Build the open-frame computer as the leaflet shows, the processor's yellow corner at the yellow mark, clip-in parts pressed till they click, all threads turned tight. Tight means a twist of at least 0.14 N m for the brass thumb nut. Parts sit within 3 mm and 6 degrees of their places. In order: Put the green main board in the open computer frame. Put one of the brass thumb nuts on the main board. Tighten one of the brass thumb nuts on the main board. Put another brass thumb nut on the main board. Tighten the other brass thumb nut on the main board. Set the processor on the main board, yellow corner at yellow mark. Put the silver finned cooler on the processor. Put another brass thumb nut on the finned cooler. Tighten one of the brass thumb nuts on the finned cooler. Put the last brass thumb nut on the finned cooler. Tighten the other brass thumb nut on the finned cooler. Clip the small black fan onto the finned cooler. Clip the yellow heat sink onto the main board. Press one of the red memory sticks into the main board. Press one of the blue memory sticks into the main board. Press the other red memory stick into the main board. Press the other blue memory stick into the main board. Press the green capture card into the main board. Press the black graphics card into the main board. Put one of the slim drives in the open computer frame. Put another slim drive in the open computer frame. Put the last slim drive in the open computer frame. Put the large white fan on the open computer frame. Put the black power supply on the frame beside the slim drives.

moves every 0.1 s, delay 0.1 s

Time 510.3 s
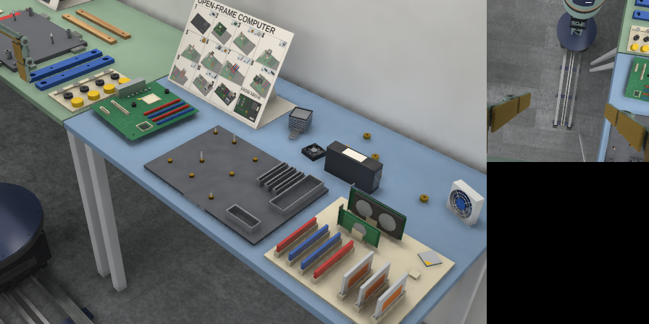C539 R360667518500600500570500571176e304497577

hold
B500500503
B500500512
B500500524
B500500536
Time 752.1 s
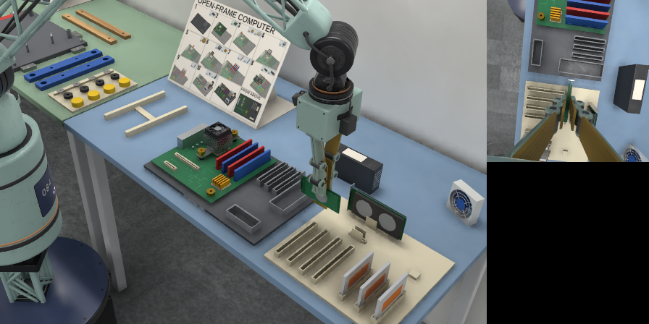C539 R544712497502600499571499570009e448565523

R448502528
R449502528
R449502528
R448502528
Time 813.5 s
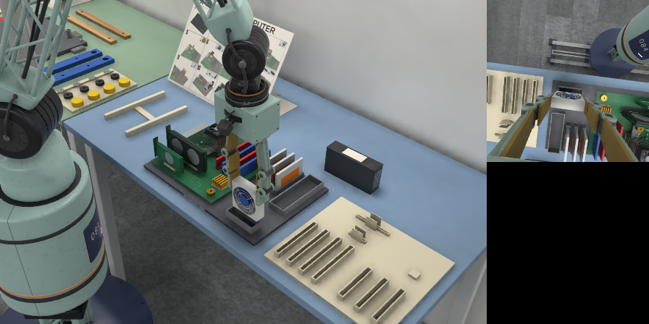C539 R503714497502600500430501571079e442528504

hold
hold
R500500500
hold
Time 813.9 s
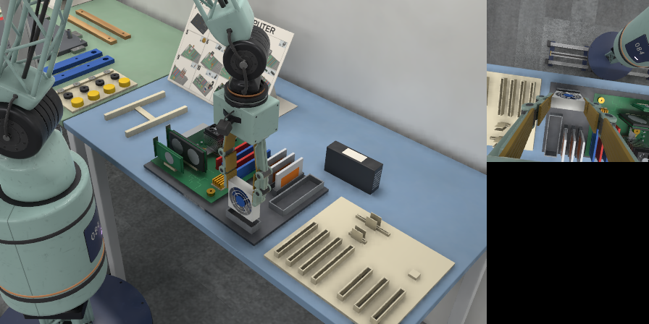C539 R502714496499600500429499571079e442529504

hold
hold
hold
R500502500
R500505500
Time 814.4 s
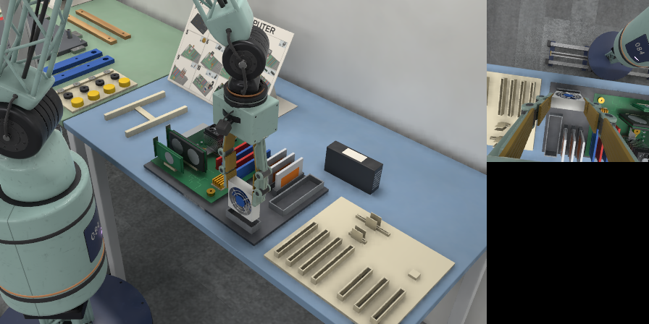C539 R502714496500600500429500571079e442528504

R500509500
R499510500500500499500
R499512500
R500513500
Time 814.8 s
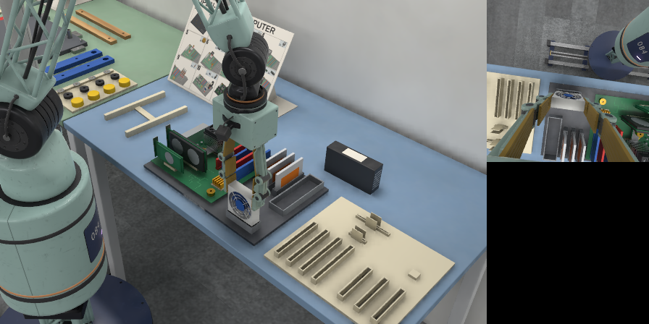C539 R502718496500600500429500571079e445530504

R501513500
R500509500
R499504500
hold
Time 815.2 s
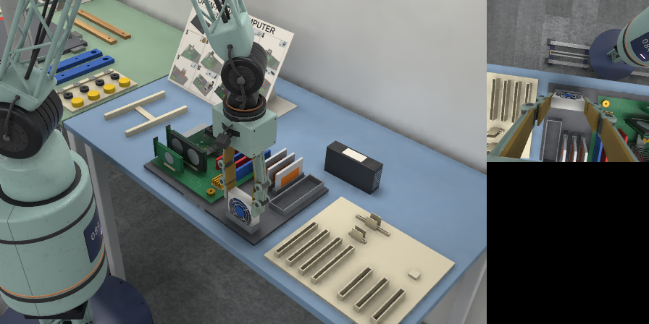C539 R502722496500600500429500571079e449532503

R500501500
hold
R500501500500500500513
hold
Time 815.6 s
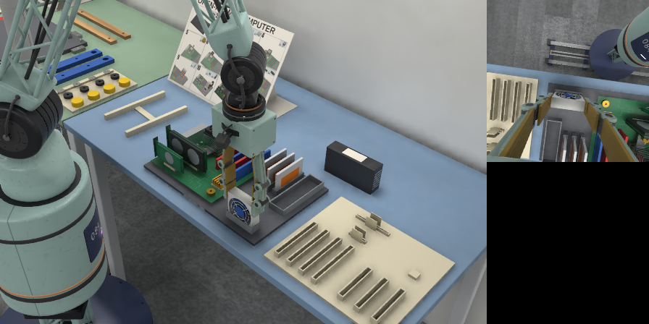C539 R502722496500600500429500571079e449532503

hold
hold
hold
hold
R500497500
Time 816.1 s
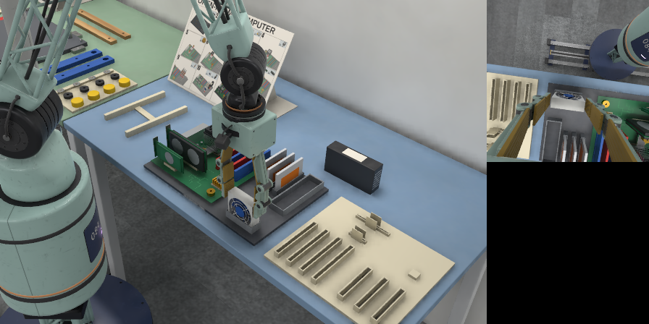C539 R502723496500600500429500571092e450532503

R500492500
R500483500
R501477501
R505473503500503500500
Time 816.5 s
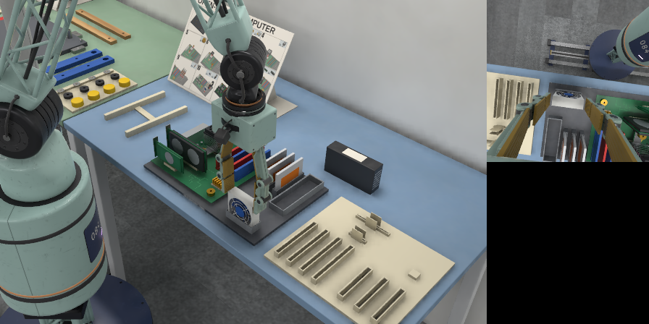C539 R502718496501600500429500571092e446530503

R511475507500507501500
R521482513500513501500
R533491520500519501462
R542498526500525501500
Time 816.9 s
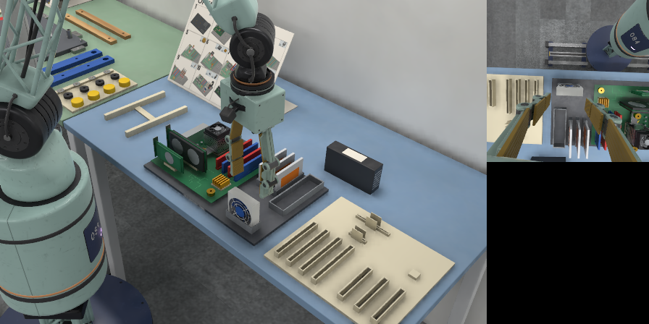C539 R508709500500600500440500580092e439527506

R548502529500529500500
R551505531501530499500
R551505531501530499500
R550505531501530499500
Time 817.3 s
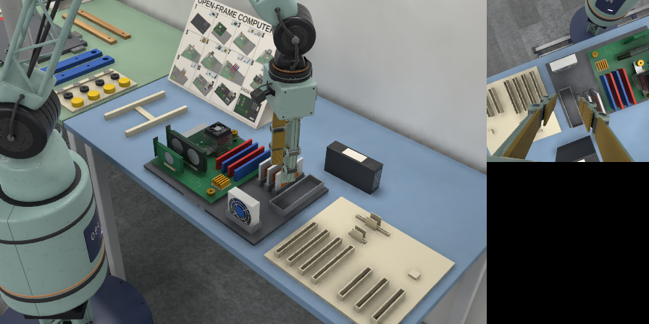C539 R527709512499600499477501597055e451533512

R551504531501531498500
R551505531501531497500
R550505531501530497500
R550505531501530498500
